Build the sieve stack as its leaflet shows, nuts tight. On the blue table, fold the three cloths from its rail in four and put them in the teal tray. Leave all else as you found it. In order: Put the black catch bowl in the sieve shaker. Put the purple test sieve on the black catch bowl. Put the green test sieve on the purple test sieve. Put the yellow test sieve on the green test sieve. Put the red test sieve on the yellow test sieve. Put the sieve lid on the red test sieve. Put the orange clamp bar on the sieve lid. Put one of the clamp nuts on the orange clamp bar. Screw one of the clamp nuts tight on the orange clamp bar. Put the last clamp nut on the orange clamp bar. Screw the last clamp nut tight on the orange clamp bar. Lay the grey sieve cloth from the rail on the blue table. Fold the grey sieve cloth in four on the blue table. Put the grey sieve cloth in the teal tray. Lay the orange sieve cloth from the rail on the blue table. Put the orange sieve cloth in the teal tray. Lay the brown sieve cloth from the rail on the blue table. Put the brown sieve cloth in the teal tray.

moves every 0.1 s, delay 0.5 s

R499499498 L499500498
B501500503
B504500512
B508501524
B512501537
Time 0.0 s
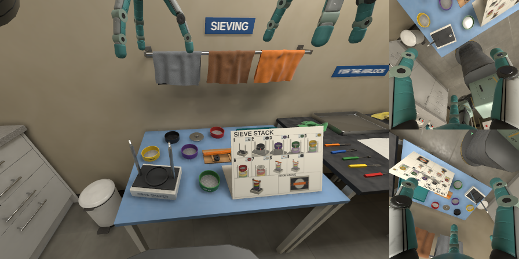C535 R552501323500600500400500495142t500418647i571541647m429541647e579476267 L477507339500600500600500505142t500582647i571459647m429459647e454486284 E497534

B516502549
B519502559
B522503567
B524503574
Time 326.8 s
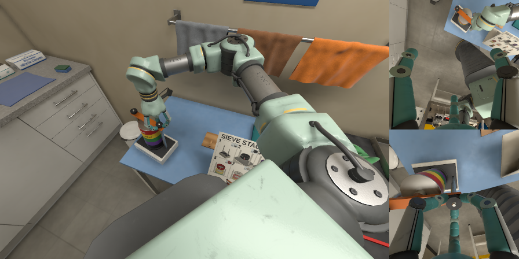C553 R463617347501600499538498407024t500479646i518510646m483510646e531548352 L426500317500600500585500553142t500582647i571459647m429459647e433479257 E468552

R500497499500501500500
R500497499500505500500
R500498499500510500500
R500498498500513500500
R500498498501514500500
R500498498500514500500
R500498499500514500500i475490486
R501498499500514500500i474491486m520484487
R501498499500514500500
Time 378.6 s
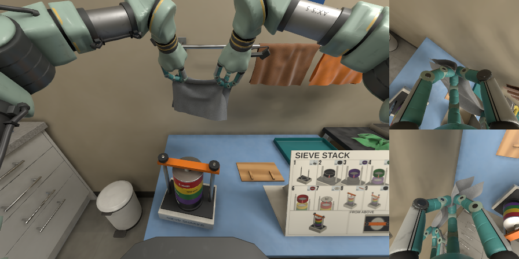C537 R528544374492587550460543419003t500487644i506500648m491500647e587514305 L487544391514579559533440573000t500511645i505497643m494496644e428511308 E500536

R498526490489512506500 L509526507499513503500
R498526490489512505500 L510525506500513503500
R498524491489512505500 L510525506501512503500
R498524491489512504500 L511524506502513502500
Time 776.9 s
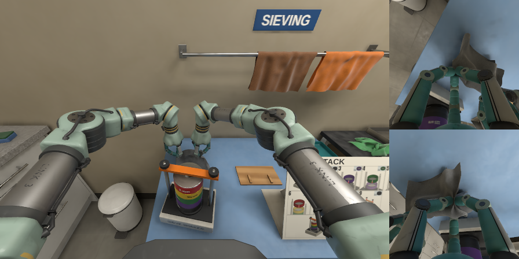C537 R507630376494600500560503420003t500490643i508504643m491505643e553552322 L478630374506600501539497592003t500511645i506497643m491496644e430553321 E500536

R501471498e495476500 L500471498e505475501
R501473497e496478500 L500473498e505477502
R501471498e496477500 L501472498e506476501
R501473498e495479500 L501474498e505478502
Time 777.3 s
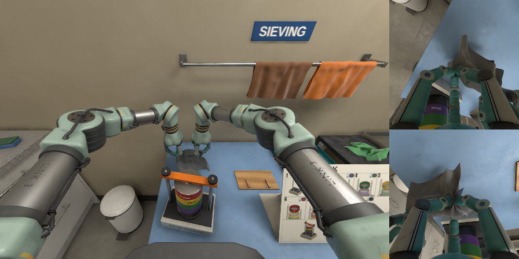C537 R507630376494600499560503420003t500490643i508504643m491505643e553552322 L478630374506600501539497592003t500511645i506497643m491496644e430554321 E500536

R501473498e495478500 L500474498e505478501
R500475497e495479500 L500474498e505478501
R500477498e494481500 L500476498e506479501
R500483498e494486500 L500482498e507484501
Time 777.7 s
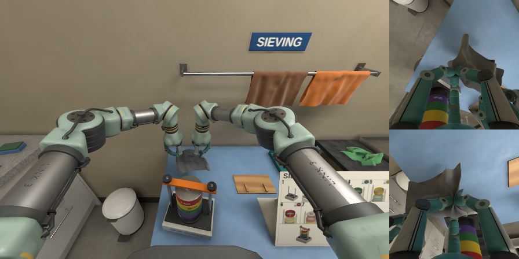C537 R507630376494600499560503420003t500490643i508504643m491505643e553552322 L478630374506600501539497592003t500511645i506497643m491496644e430553321 E500536

R501490498
hold
hold
hold
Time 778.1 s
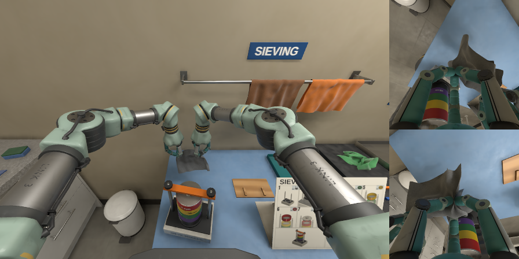C537 R507630376494600499560503420003t500490643i508504643m491505643e553552322 L478630374506600501539497592003t500511645i506497643m491496644e430554321 E500536

hold
hold
hold
hold
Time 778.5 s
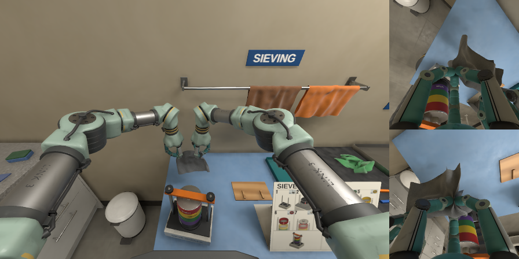C537 R507632376494600499560503420003t500490643i508504643m491505643e553555322 L478632374506600501539497592003t500511645i506497643m491496644e430556321 E500536

hold
hold
hold
hold
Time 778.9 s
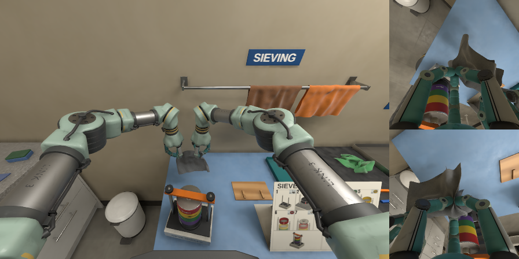C537 R507632376494600499560503420003t500490643i508504643m491505643e553554322 L478632374506600501539497592003t500511645i506497643m491496644e430556321 E500536

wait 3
B500496500
B500489500
B500481500
B500474500
B500468500
B500461501
B499455501
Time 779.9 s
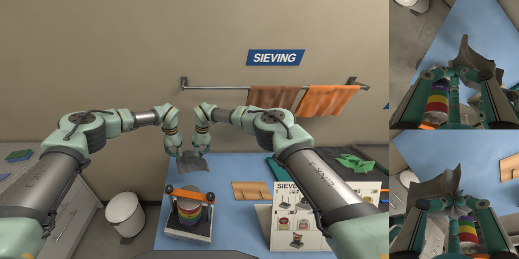C537 R507632376495600499560503420003t500490643i508504643m491505643e555554322 L478632374507600501539497592003t500511645i506497643m491496644e432556321 E500536

B499450501
L501498498 B500445500
B500440500
L502498499 B499436501
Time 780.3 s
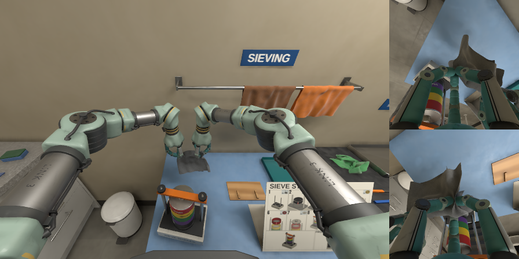C537 R508632376494600499560503420003t500490643i508504643m491505643e557554322 L479632374506600501539497592003t500511645i506497643m491496644e433556321 E500536

B499433501
B500431501
R501498497 B500429501
B500428501
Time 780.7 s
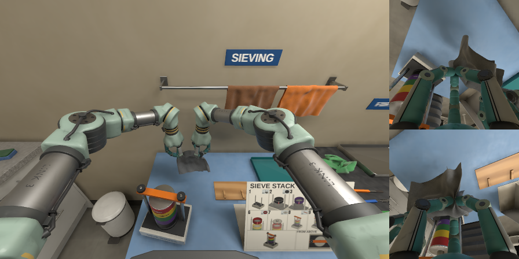C537 R508632376495600500560503420003t500490643i508504643m491505643e558554322 L479632374507600501539496592003t500511645i506497643m491496644e434556321 E500536

B499427500
B499428500
B499428501
B500430501
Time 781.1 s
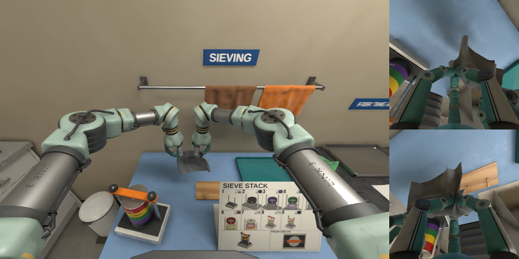C537 R507632376494600499560503420003t500490643i508504643m491505643e557554322 L478632374506600501539497592003t500511645i506497643m491496644e433556321 E500536

B500433501
B500437500
B499440501
B499444501
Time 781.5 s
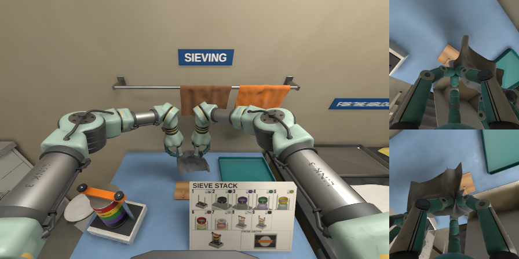C537 R507632376494600499560503420003t500490643i508504643m491505643e557554322 L478632374506600501539497592003t500511645i506497643m491496644e433555320 E500536

B500449501
B500455500
B500462500
B500468500
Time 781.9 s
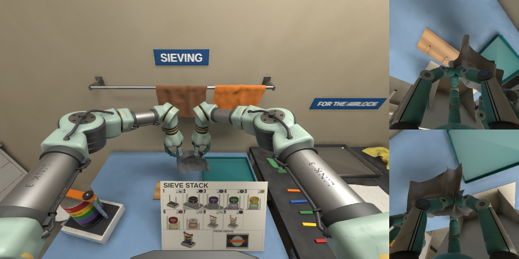C537 R507632376494600499560503420003t500490643i508504643m491505643e555554322 L478632374506600501539497592003t500511645i506497643m491496644e432556320 E500536

B500474500
B500481501
B500489501
hold
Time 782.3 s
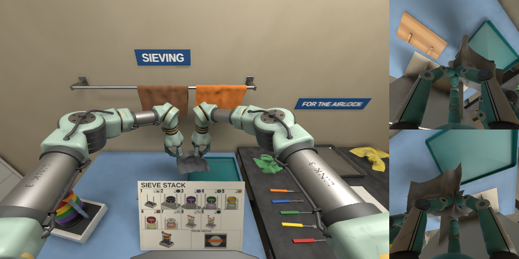C537 R507632376494600499560503420003t500490643i508504643m491505643e554554322 L478631374506600501539497592003t500511645i506497643m491496644e430556321 E500536

hold
hold
hold
hold
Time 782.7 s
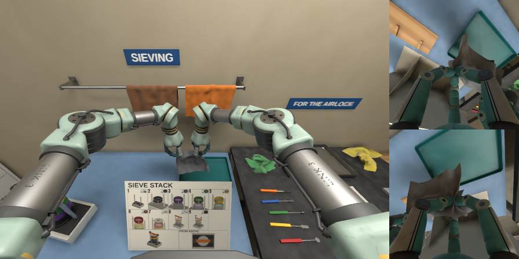C537 R506632376494600499560503420003t500490643i508504643m491505643e552554322 L477632374506600501539497592003t500511645i506497643m491496644e429556320 E500536

hold
hold
hold
hold
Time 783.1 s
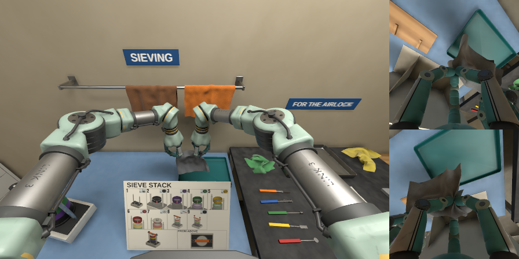C537 R507632376494600499560503420003t500490643i508504643m491505643e554554322 L478632374507600501539497592003t500511645i506497643m491496644e430556321 E500536

hold
R502499499502500500500 L502499500502500500500
R505500502503500500500 L505500503503500500500
R509501505506501500500 L508501506506501500500
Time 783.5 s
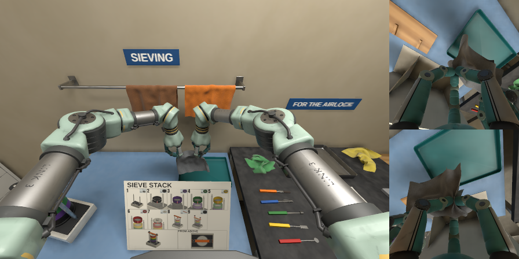C537 R507632376494600499560503420003t500490643i508504643m491505643e553554322 L478632374506600501539497592003t500511645i506497643m491496644e429556321 E500536

R511502507507501501500 L511502508507501500500
R514504509510501501500 L513504511510501501500
R515505512511501501500 L516505513511501501500
R516507513512501500500 L517506515513501501500
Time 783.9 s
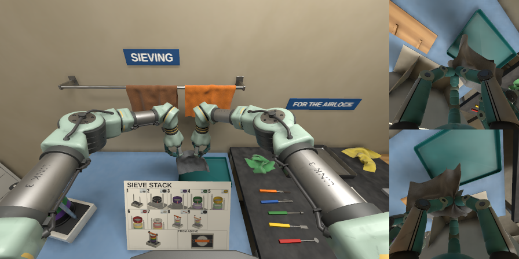C537 R507632376494600500560504420003t500490643i508504643m491505643e554554322 L478632374506600502539496592003t500511645i506497643m491496644e430556321 E500536

R516507514513501501500 L516507515513501500500
R516508514513501501500 L515508515513501500500
R515508513513501501500 L514509515513502500500
R514509513513502500500i486492491 L514509514513502500500
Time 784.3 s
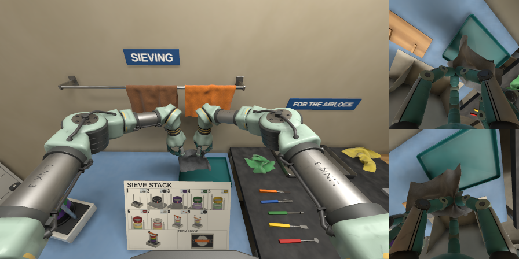C537 R511633380494599509559511420003t500490643i508504643m491505643e560554322 L482633378506599511540488591003t500511645i506497643m491496644e433557321 E500536

R513510513513502500500 L512509514513502501500
R512511513513502500500 L512510514513501500500
R511511513514501500500 L511511514514501500500
R511512512514501500500 L511512514514501500500
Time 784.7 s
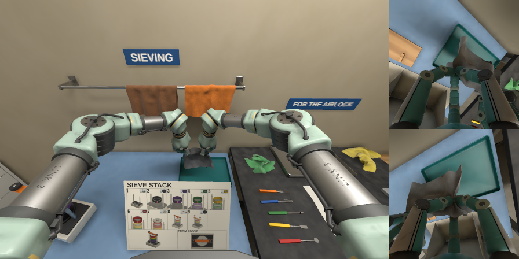C537 R516636386493597524558524422003t500490643i508504643m491505643e566556321 L487636385506597525541475587003t500511645i506497643m491496644e436560321 E500536

R511512512514501500500 L510513514514501500500
R510514512513501501500 L510514513514501500500
R509515512513501501500 L509514513514501500500
R509516512514501500500 L509516513514501500500
